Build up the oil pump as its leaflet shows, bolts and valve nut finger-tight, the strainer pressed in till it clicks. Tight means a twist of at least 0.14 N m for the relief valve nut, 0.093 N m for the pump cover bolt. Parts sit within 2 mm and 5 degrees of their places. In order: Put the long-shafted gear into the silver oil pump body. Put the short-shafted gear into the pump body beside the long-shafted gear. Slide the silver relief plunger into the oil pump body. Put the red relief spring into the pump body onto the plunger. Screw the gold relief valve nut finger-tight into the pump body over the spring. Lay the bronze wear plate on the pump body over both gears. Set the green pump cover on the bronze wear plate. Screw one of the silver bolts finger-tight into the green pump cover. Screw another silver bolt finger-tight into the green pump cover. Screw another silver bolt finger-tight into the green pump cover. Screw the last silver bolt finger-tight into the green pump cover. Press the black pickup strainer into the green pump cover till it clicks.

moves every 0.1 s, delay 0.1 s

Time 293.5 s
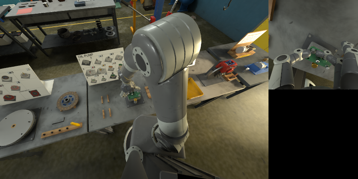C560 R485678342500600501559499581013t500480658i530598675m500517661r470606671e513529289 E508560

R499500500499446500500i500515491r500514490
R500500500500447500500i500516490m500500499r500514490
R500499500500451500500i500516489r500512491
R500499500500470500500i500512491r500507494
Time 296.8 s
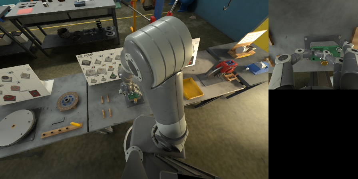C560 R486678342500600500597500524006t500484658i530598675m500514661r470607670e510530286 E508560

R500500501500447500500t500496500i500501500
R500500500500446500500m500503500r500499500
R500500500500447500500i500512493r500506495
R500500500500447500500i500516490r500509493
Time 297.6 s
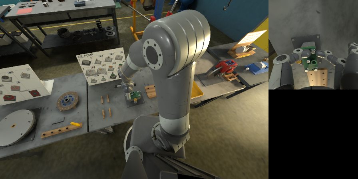C560 R485677342500600500476500597014t500480658i530618662m500518660r470621660e518529292 E508560

R500500500500499500500r500502498
hold
R501500500
hold
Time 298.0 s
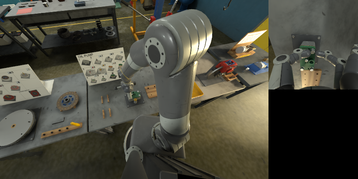C560 R485678342500600500473500596014t500480658i530625657m500517660r470624657e518529292 E508560

R500500500500488500500t500505500m500495500
R500500500500466500500
R500500500500463500500t500505500
R500500500500481500500t500504500m500495500
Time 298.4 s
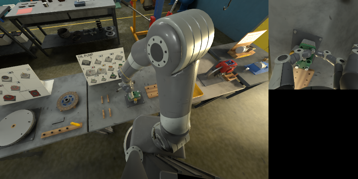C560 R485678342500600500439500579007t500484658i530624657m500513660r470624657e520529294 E508560

Rt500499499m500495500
R500500500500501500500t500500499m500499499
R500500500500514500500t500503498i500498501m500496497r500497503
R501500500500536500500t500506497i500494505m500493495r500493506
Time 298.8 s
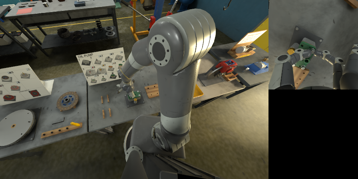C560 R485678342500600500443500582006t500483658i530624658m500512660r470624657e520529294 E508560

R500500500500550500500t500506497i500492506m500491495
R500500500500553500500t500506496i500492506m500490494r500492506
R500500500500553500500i500492506r500492506
R500500499500553500500i500492505r500492506
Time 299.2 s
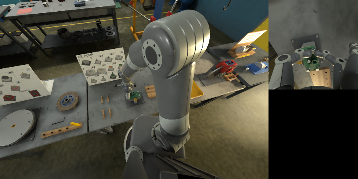C560 R485678342500600500519500598006t500484658i530615665m500513660r470615664e516529291 E508560

R500500499500553500500t500506497i500492505r500492505
R500500499500553500500i500492505r500492505e486501491
R500500499500554500500i500492505r500492505
R500500499500553500500i500492505r500492505
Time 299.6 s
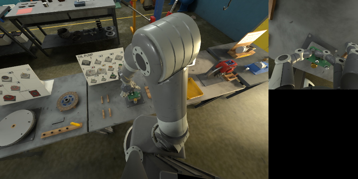C560 R486678342500600500586501551006t500484658i530606671m500513660r470606671e511530288 E508560

R500500499500540499500i500492504m500489494r500492505
R499500499500519499500i500492504r500494503
Ri500494503r500494503
hold
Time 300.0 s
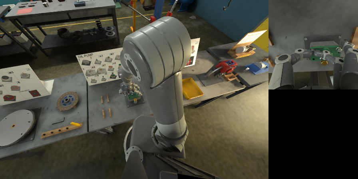C560 R486678342501600500599499517005t500484658i530597675m500513660r470607670e508530286 E508560

hold
Rt500503498m500494497r500496502
R499500499500496501500t500499500i500501499m500499500r500500501
R499500499500476501500t500498500m500502500r500500501
R499500500500456500500t500497500m500503500r500499500
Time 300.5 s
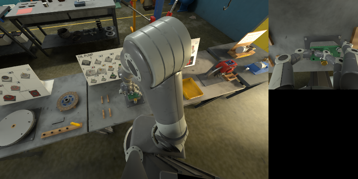C560 R486678342500600500597500524006t500484658i530595676m500513661r470608670e509530287 E508560

R499500500500447500500t500496500m500504499r500501499
R500500500500445500500r500503498
R501500500500446500500i500507497r500506496
R500500500500447500500i500514492m500501500r500513491
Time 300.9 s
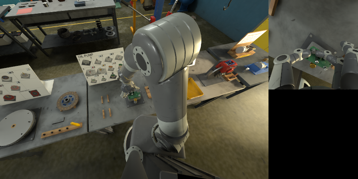C560 R485678342500600500549500587014t500480658i530596675m500517660r470606672e514529290 E508560

R500500500500447500500i500517490r500511492
R500500500499450500500i500516490r500507494
R500500500499470500500i500512492r500506495
R500500501500491500500i500510493r500507494
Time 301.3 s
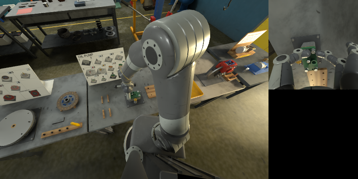C560 R485678342500600500476500597014t500480658i530615665m500518660r470617664e518529293 E508560

R500500500500499500500i500508494r500507494
Ri500506495
Rr500502498
R500499500500497500500t500504500m500496500
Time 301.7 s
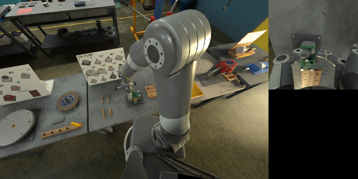C560 R485678342500600500473500596015t500480658i530624658m500518660r470624658e518529293 E508560

R500499500500477500500t500505500m500495500r500501499
R500500500500460500500t500505500m500495500
R500500500500471500500t500504500m500495500
Rt500499500m500495500
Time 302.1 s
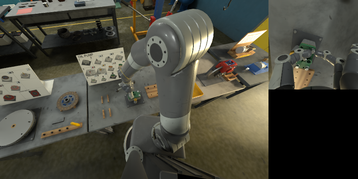C560 R485678342500600500439500579006t500484658i530623659m500513660r470625657e520529294 E508560

Rt500500499m500498499
R500500500500505500500t500503497i500499500m500495496r500496503
R500500500500524500500t500504497i500495504m500494496r500493506
R500500500500544500500i500492507m500495497r500493506
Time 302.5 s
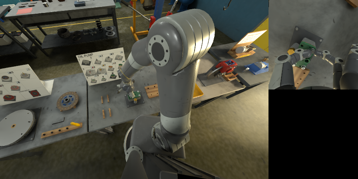C560 R485678342500600500443500582006t500483658i530621661m500512660r470623658e519529293 E508560

R500500500500553500500i500493505m500494496r500492506
R500500499500554500500i500495504m500493496r500492506
R500500499500553500500t500505497i500495503m500492495r500492506
R500500499500553500500i500493504m500491495r500492505
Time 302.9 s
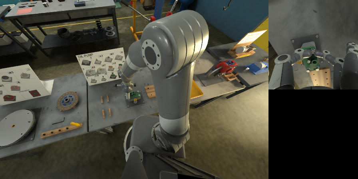C560 R485678342500600500519500598006t500484658i530612668m500512660r470614666e515530291 E508560

R500500499500554500500i500495503r500492505
R500500499501554500500i500494504r500492505
R500500499501553500500t500505497i500493504r500492505
R499500499500549500500i500495503r500492504
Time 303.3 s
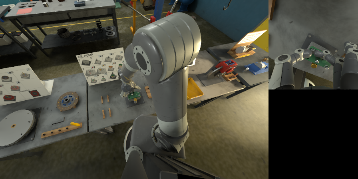C560 R486678342500600500586500551006t500484658i530605672m500513660r470604672e511530288 E508560

R499500499500530500500
R499500499500510500500
hold
Rt500506497i500499500m500490494
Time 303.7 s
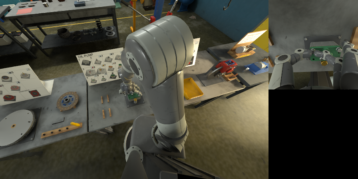C560 R486678342500600500599500517006t500484658i530601674m500512660r470606670e509530286 E508560

Rt500505498m500492496r500494503
Rt500502499i500501500m500497498r500498501
R499500499500496500500t500499500i500501500m500501500r500500501
R499500499500476500500t500497500m500502500r500500501
R499500500500456501500t500496500m500504500r500499500
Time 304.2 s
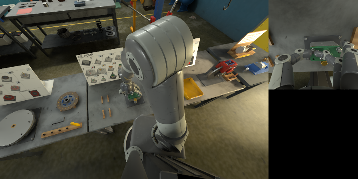C560 R486678342501600500597499524007t500484658i530602674m500513660r470607670e510530287 E508560

R500500501500447501500r500499500
R500500500500446500500
R500500500500447500500i500511493m500502500r500509494e507500506
R500500500499447500500i500512492r500513491
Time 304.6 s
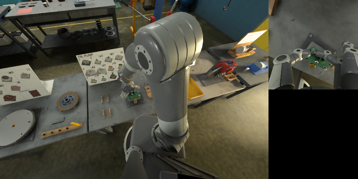C560 R485678342500600500550500587013t500480658i530601674m500516660r470606670e514529290 E508560

R500500500499447500500i500513492r500514490
R500500500500450500500i500512491r500511492
R500499500500469500500i500512490r500507494
Ri500510492
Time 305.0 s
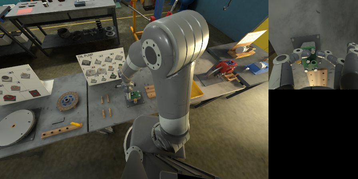C560 R485678342500600500476500597015t500480658i530616664m500518661r470622659e518529293 E508560

Rr500501499
Rr500505496
R500500500500496500500t500504500i500501499m500495500r500505496
R500500500500477500500t500505500
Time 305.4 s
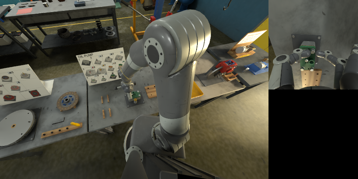C560 R485678342500600500472500596015t500480658i530625657m500518661r470623658e518529293 E508560

R500500500500461500500t500505500m500494500
R500500500500471500500t500504500m500494500
R500500500t500499500m500494500
Rt500500499i500499500m500497498r500501499
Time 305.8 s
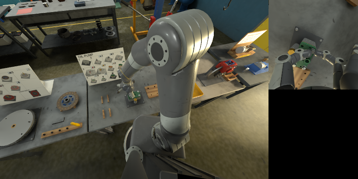C560 R485678342500600500436500577006t500484659i530625657m500512661r470623658e520530294 E508560

R500501500500505500500t500503497i500495504m500494495r500499501
R501501499500524500500t500506496i500493506m500492494r500494505
R501500499500544500500i500492506m500491494r500491507
R501500499500553500500t500506497i500492506m500490494r500491507
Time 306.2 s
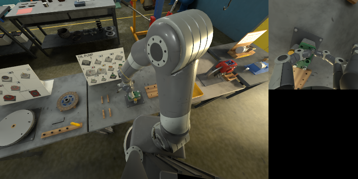C560 R485678342500600500458500591006t500483658i530620661m500512660r470620661e518530293 E508560

R501500499500554500500i500492506r500492506
R500500499500554500500i500492505r500492505
R500500499500554500500i500492505m500489494r500492505
R500500499500554500500i500492505r500492505
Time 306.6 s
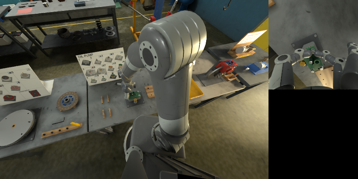C560 R485678342500600500539500592006t500484658i530610668m500512661r470610669e514530290 E508560

R500500499500554500500i500492505r500492505
R500500499500554500500i500492504r500493504
R499500498500550500500i500491504
R499500499500531499500i500493504
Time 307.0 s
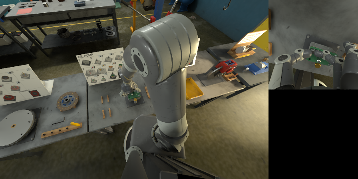C560 R486678342500600500594500534005t500483658i530601673m500512661r470604672e509530287 E508560

R499500499500511500500
hold
hold
Rt500503498m500495497r500497502
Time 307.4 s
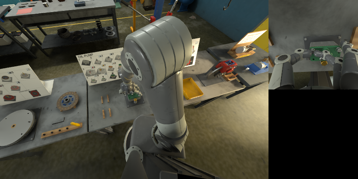C560 R486678342500600500599500517005t500483658i530595676m500512661r470607671e508530286 E508560

R499500499500496501500t500500499i500501499m500501500r500500501
R499500499500477501500t500498500m500502500
R499500499500456501500t500497500m500503500r500499500
R499501500500447500500t500495501m500504500
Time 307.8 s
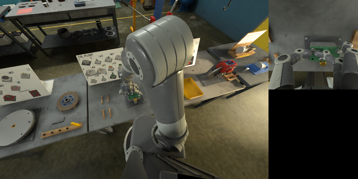C560 R486678342500600500591500541008t500483658i530596676m500514661r470607671e511530288 E508560

R499500501500446500500t500497500
R499500500500447500500
R500500500500447500500i500509495m500502500r500507496
R501500500499447500500i500516491m500501499r500512492
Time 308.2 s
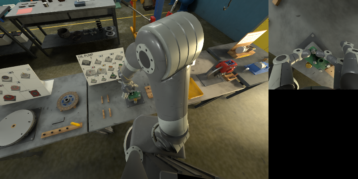C560 R485678342500600501530499595014t500480658i530596675m500517661r470606671e516529291 E508560

R500499500499451500500i500517490r500514490
R500500500500470500500t500501500i500515490r500511491
R500500500500490500500i500512491r500508493
Ri500510492
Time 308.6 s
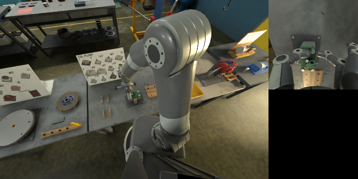C560 R485678342500600500473500596015t500480658i530615665m500518660r470621660e518529293 E508560

Ri500507495
R500500500500497500500t500504500i500505496m500496500r500502499
R500500500500477500500t500505500m500495500
R500500500500460500500
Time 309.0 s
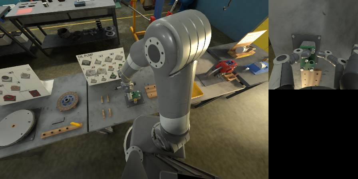C560 R485678342500600500466500594012t500482658i530624658m500516660r470625657e519530294 E508560

R501500500500472500500t500504500m500495500
R500500500500491500500t500499500m500495500
Rt500499500m500499500
R500500500500505500500t500505496i500497503m500491494r500497502
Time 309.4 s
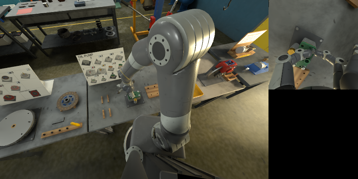C560 R485678342500600500436500577006t500483659i530625657m500512661r470625657e521530295 E508560

R501500500500524500500t500511493i500493506m500484489r500494505
R501500500500544500500t500515490i500493506m500477484r500493506
R501500500500552500500t500515491i500492506r500492506e488500492
R501500500500554500500t500516491i500492506m500476484r500492506
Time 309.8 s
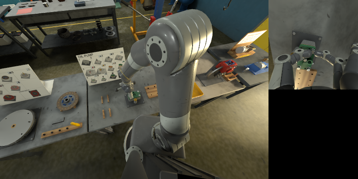C560 R485678342500600500477500597005t500484658i530619662m500512660r470619662e517530292 E508560

R501500499500554500500i500492506r500492506
R501500499500551500500i500492505r500492505
R501500499500541500500i500492505m500475483r500492505
R500500499500531500500t500515490i500492505r500492505
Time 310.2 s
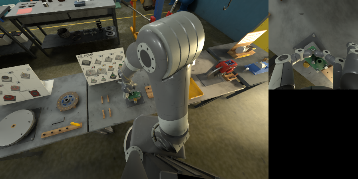C560 R485678342500600500554500584005t500485659i530609669m500513661r470609669e513530290 E508560

R500500499500527500500i500492505r500492505
R500500499500526500500i500492505r500492505
R500500499500526499500
R500500499500527499500t500516490m500475483r500496502
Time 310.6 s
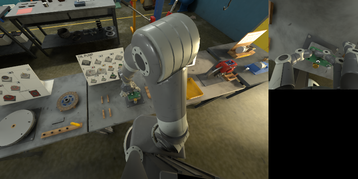C560 R485678342500600500584501554005t500485658i530600674m500513661r470603673e511530288 E508560

R500501499500527500500i500499500r500496502
R500501499500525500500
R500501499500516500500
Ri500498501
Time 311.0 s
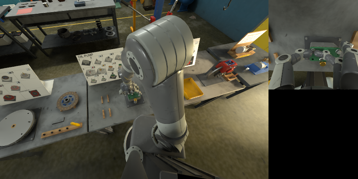C560 R486678342501600500598499519004t500485659i530598675m500513661r470606671e508530286 E508560

Ri500497501r500493504
hold
Rt500512492i500499500m500480487r500495503
Rt500504498i500501500m500493497r500498501
R499501498500497501500t500499500i500502499m500501500r500499500
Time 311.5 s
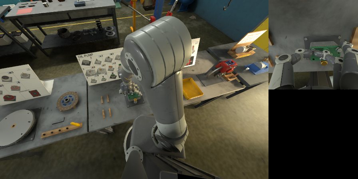C560 R486678342501600500598499517005t500485659i530595676m500513661r470607670e508530286 E508560

R499501499500477501500t500498500m500502500r500499500
R499501499500456501500t500496500m500504500
R499501501500447501500t500494500m500505500
R500500501500446500500t500496500i500513493m500505499r500509494
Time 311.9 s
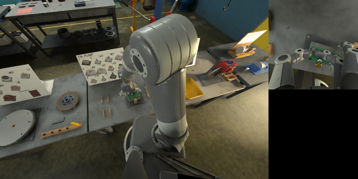C560 R485678342500600500574500567011t500482659i530597675m500516661r470606670e512530289 E508560

R500500500500446500500i500517490m500503499r500512492
R500500500500447500500i500516490m500500499r500513491
R500500500500447500500i500515489r500510492
R500500500500450500500i500512491r500508494
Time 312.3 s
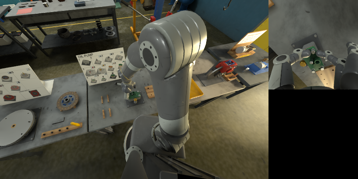C560 R485678342500600500500500600015t500480658i530614665m500518660r470619662e517529292 E508560

R500500500499470500500t500501500
R500499500499490500500i500506496
Rr500500499
hold
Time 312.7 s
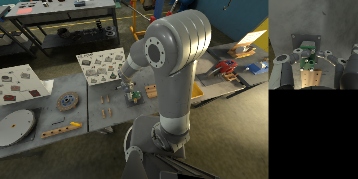C560 R485678342500600500472500596014t500480658i530625657m500518660r470624658e519530293 E508560

R500500500500497500500t500504500m500495500
R500501500500478500500t500505500r500503497
R500500500500461500500m500495500
R501500500500471500500t500501500i500502498m500495500
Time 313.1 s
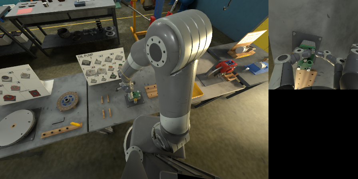C560 R485678342500600500443500582007t500483659i530623659m500514660r470620661e520530294 E508560

Rt500499499m500495500
Rt500503497m500495497r500504496
R500500500500505500500t500509494i500499501m500487491r500501499
R501500499500522500500t500514492i500495504m500481487r500497503
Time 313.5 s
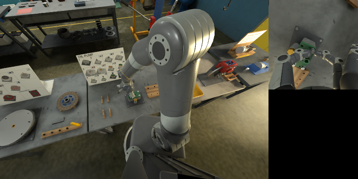C560 R485678342500600500438500579006t500483658i530622659m500512661r470619662e521530295 E508560

R501500500500538500500i500491507m500480486r500494505
R500500500500537500500t500515491i500491507m500477485r500493505
R500500500500531500500t500516490i500492506m500476483r500493505
R500500500500528500500i500492505r500494504
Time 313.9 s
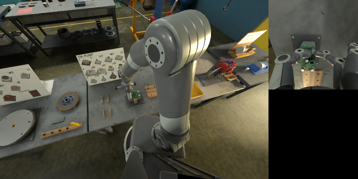C560 R485678342500600500487500599006t500484658i530613667m500513661r470612668e518530293 E508560

R500500499500527500500i500493505r500494504e492500494
R500500499500527500500i500494504r500494504
R500500499500527500500i500494503r500495503
R501500499500527500500i500499500m500475482
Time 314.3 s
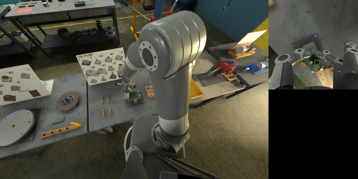C560 R485678342500600500528501596007t500484659i530605672m500513661r470605672e515530291 E508560

R501500499501525500500i500499500r500498501
R500500499500515500500i500496502r500498501
R500500499500505499500
Ri500495503r500497501
